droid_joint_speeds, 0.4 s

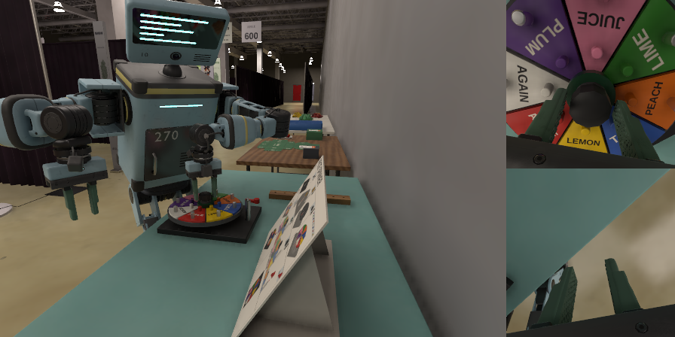R joints 101 75 -79 115 -92 92 32, 419 -393 168, 0 0 -100, 13 -99 0, 32. L joints 102 9 -94 110 78 -88 88, 345 -31 97, 1 0 -100, 24 97 0, 52. Torso joints 447. Base. Camera 1121 -467 433, -74 62 -27, 64 77 0

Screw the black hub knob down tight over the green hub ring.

[0.00, 0.00, 0.00, 0.00, 0.00, 0.00, 0.00, 0.70, -0.08, 0.01, 0.07, 0.00, -0.05, -0.07, 1.27, 0.89, 0.001, 0.000, 0.000, 0.000]
